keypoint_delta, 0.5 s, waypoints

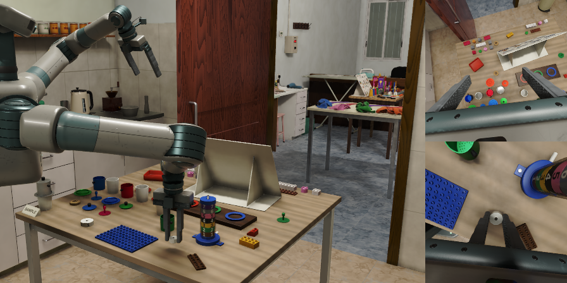R -129 667 1416, -1 100 0, 95 1 -30, 31. L -275 149 1913, 33 87 37, 75 0 -66, 128. Base. Camera 710, 0 23 97, 100 -1 0

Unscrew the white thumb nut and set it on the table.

R497527498510501498492500504 L500500500500500500500500500 B500500500
